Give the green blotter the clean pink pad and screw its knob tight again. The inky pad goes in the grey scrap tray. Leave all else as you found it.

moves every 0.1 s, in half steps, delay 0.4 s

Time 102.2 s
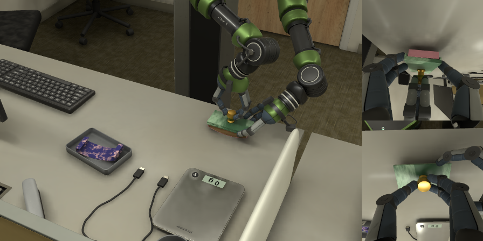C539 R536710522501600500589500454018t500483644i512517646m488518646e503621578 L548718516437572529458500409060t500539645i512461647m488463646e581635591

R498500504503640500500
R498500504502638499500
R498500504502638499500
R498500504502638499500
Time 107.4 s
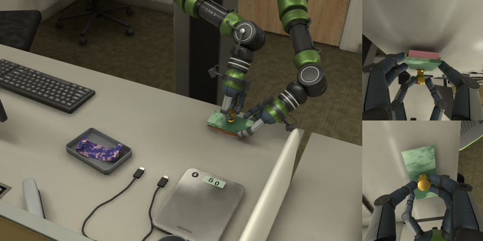C539 R537709522498600502542499591025t500479644i512522646m488521646e490634598 L548718516437572529458500409060t500539646i512460647m488463646e581635591

R498498501500500500500t500501500i500498500m500497500
R498498501500534500500t500513495i500489496m500488496
R497500503500578500500t500525488i500480492m500480492
R498500501497618500500t500527486i500479491m500478490
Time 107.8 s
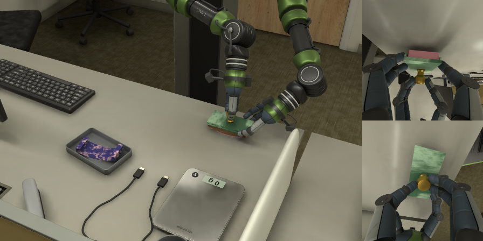C539 R536709521498600501510499599019t500482643i512519645m488519646e485637603 L547718516437572529458500409060t500539646i512460647m488463646e581635591

R498498501496638501500t500527486i500479491m500477490
R498498501495644504500t500526487 L498498501
R497498503497646503500
R498498504497646503500
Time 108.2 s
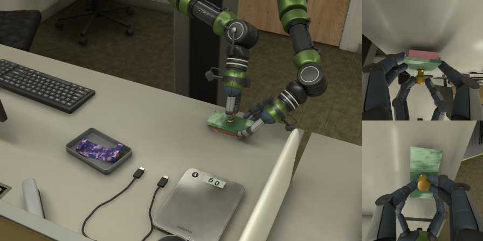C539 R536709522498600502532499595018t500483643i512518645m488518646e486636602 L547718516437572529458500409060t500539646i512460647m488463646e581635591

R497498505497648503500
R498498504498648504500
R498498504500648503500
R498498504500646503500
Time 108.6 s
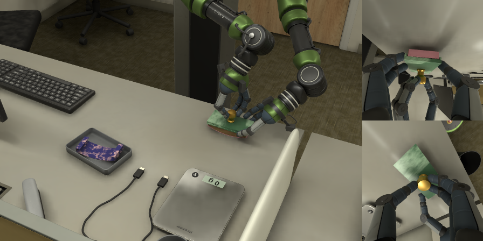C539 R536709522499600501590500543018t500483643i512518645m488518646e496630592 L547718516437572529458500409060t500539646i512460647m488463646e581635591

R495498504500646500500
R495498504500648500500
R498498504499648498500
R498498504500648500500
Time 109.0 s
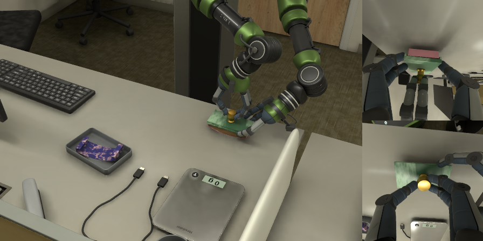C539 R537709522499600500588501453018t500483643i512518645m488518646e504619576 L548718516437572529458500409060t500539646i512460647m488463646e581635591

R498498504500648500500
R497498503499648498500
R500500503499648498500
R500500503499648498500
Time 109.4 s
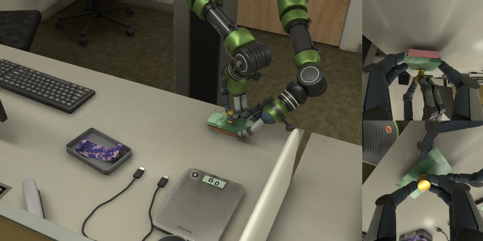C539 R537709522498600500536500407018t500483643i512518645m488518646e502617572 L547718516437572529458500409060t500539646i512461647m488463646e581635591

R498500501499648498500
R498500501497648497500
R498500501497648497500
R498500501497648497500
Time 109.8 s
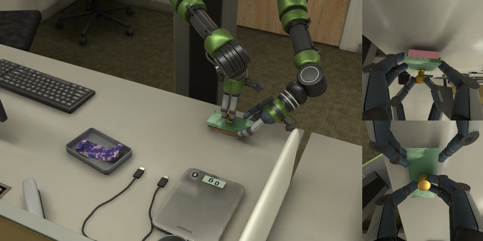C539 R537709522497600500456499410018t500483643i512518645m488518646e492624577 L547718516437572529458500409060t500539646i512461647m488463646e581635591

R498498501496648498500
R498498501496644498500 L498498501
R498498501496638498500
R500498500495618497500t500516494i500487496m500486495
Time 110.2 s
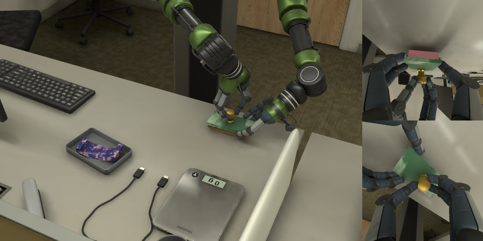C539 R537709522497600501404498472018t500483643i512518645m488518646e484633590 L547718516437572529458500409060t500539646i512461647m488463646e581635591

R500498500496580498500t500503499i500498499m500497499 L500498503
R500498500496544498500t500499500i500501500m500501500
Rt500498500i500502500m500502500
Rt500497500i500503500m500503500
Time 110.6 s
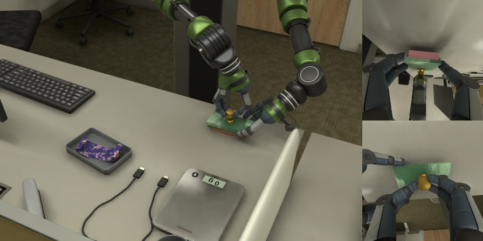C539 R536710522498600502413497549018t500483643i512518645m488518646e479638602 L547718516437572529458500409060t500539646i512461646m488463646e581635591

Rt500494500i500506500m500507500
Rt500491501i500509500m500509500
Ri500507500m500507500
Rt500495501i500504501
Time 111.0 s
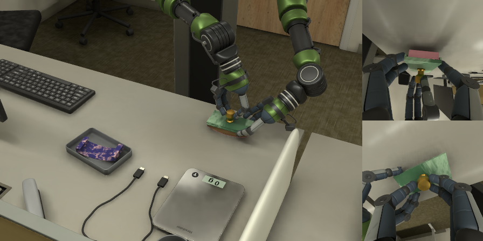C539 R536709522499600501429499570023t500480644i512520646m488520646e478639606 L547718516437572529458500409060t500539646i512461646m488463646e581635592

R500500503500482500500
R500500503500446500500
R500500503502408499500
R500498503502380499500
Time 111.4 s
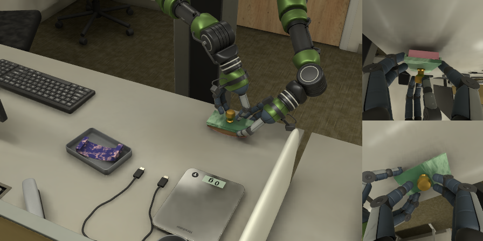C539 R536709522499600500429499571040t500471645i512528646m488529646e478639606 L547718516437572529458500409060t500539646i512461646m488463646e581636592

R501496502502366499500
R501496502500358497500
R501496502500356497500
R501498502502356496500
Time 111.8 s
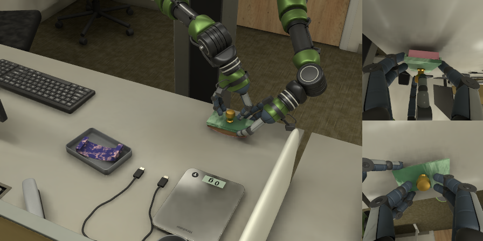C539 R536710522498600501407498537041t500471645i512529647m488529646e479638602 L547718516437572529458500409060t500539646i512461646m488463646e581635592

R500498503503356497500
R500498503502356499500
R498496504503356500500
R498496504503356500500
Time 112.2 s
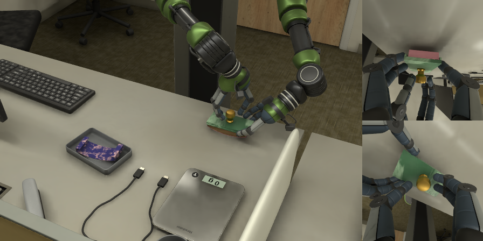C539 R536710522499600500409499460041t500471645i512529647m488529646e483633591 L547718516437572529458500409060t500539646i512461646m488463646e581636592

R497496503503356500500
R498496504503356500500
R497496503503356500500
R498496504503356500500
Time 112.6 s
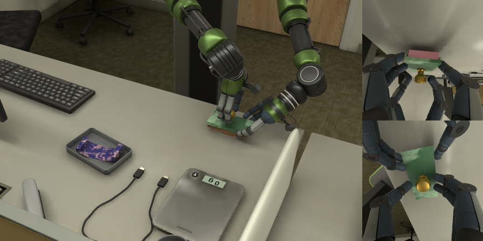C539 R536710522499600499457499410041t500471645i512529647m488529646e489627581 L547718516437572529458500409060t500539646i512461646m488463646e581636592

R497496503502356499500
R497498503500356500500
R497498503500356500500
R497498503500356500500
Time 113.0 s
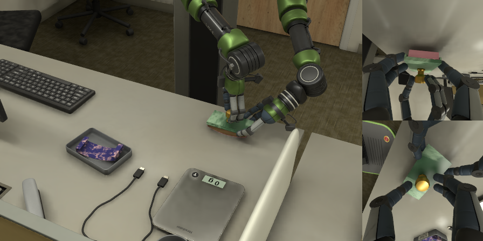C539 R536710522500600500536500407041t500471645i512529647m488529646e499618572 L547718516437572529458500409060t500539646i512461646m488463646e581636592

R497498503501356502500t500503500i500496500m500496500
R497498503500356500500t500504500m500497500
R497498503498356501500t500514496i500489497m500489498
R497498503498356501500t500503500i500497500m500497500
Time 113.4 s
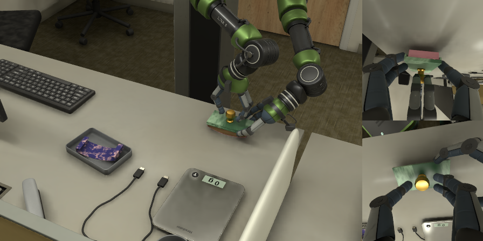C539 R536710522501600501596500472041t500471645i512529647m488529646e503622580 L547718516437572529458500409060t500539646i512461646m488463646e581636592

R497498503498358501500t500512497i500490498m500490498
R498498501500358500500t500493502i500504501m500503501
R498498501499364498500i500504501
R497498500499392498500t500491502i500506501m500506501
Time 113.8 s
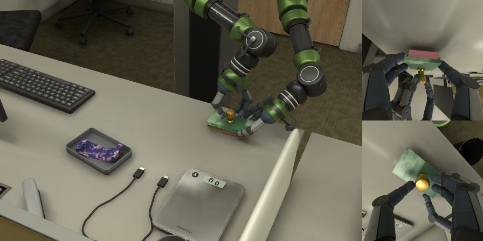C539 R536710522500600501587499550025t500479643i512521645m488522645e496631592 L547718516437572529458500409060t500539646i512461646m488463646e581636592

R497498500497426500500t500503501i500497501m500497501
R498498501499458498500t500510500i500495500m500491500
R498498501499478498500t500501500i500499500m500499500
R498498501499494498500t500509497i500491498m500493498
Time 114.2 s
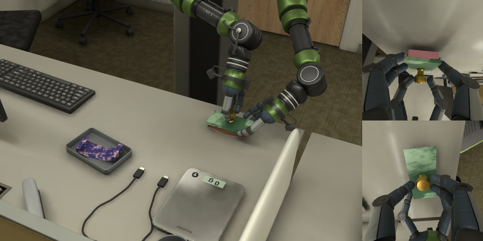C539 R536710522499600502535499594032t500474645i512523646m488523646e488635600 L547718517437572529458500409060t500539646i512460646m488463646e581636592

R498500501500514500500t500517492i500485495m500486495
R497500503500556500500t500523490i500481493m500482493
R498500504500598500500t500517493i500486495m500486495
R500498503498630501500t500518492i500485494m500485494
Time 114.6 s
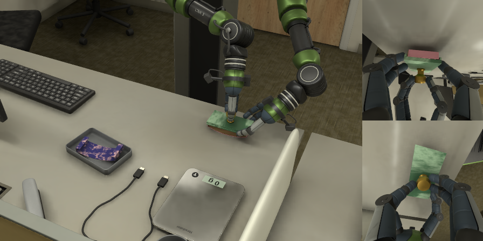C539 R536709522499600501510500600025t500478645i512521647m488521647e484637604 L547718516437572529458500409060t500539646i512460646m488463646e581635592

R498498501498642501500m500484494
R498498501500646503500t500521490i500482493m500482493
R497498503500646503500t500524489i500480492m500480492
R497498503500646503500t500525487i500479491m500478491
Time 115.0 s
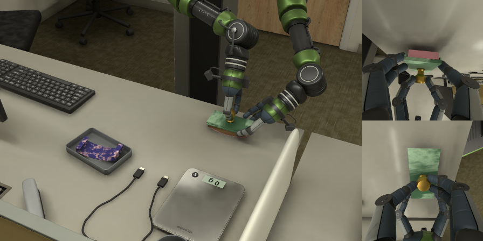C539 R536710522500600501541499591019t500482644i512517646m488518646e486636602 L547718517438572529458500409060t500539646i512460646m488463646e581635592

R497498503500646503500
R497498503500648503500
R498498504501648502500
R498498504501648502500
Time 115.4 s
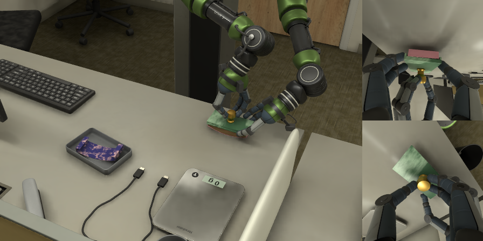C539 R536710522501600501595499533018t500482643i512517645m488518646e496630591 L547718516437572529458500409060t500539646i512460646m488463646e581635592

R498498504501646502500
R497498503501646502500
R497498503502648499500
R497498503502648499500
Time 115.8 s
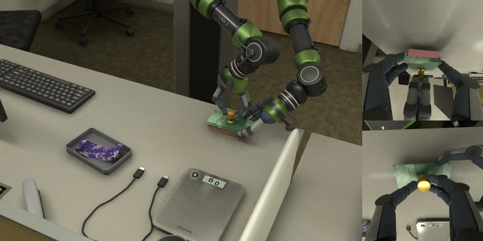C539 R536710522500600499588500453018t500483643i512517645m488518646e503621578 L547718516437572529458500409060t500539646i512460646m488463646e581635592

R498498504500648497500
R498498504502648499500
R500498503499648498500
R500498503500648497500
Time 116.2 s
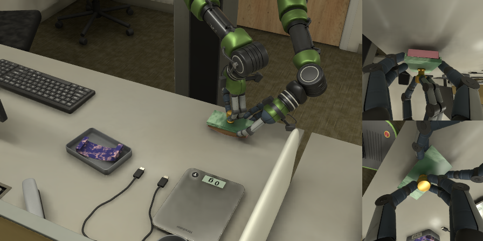C539 R536710522499600500516500401018t500483643i512517645m488518646e498619573 L547718516437572529458500409060t500539646i512461646m488463646e581636592

R500498503499648498500
R498498501500648497500
R498498501499648498500
R498498501499648498500
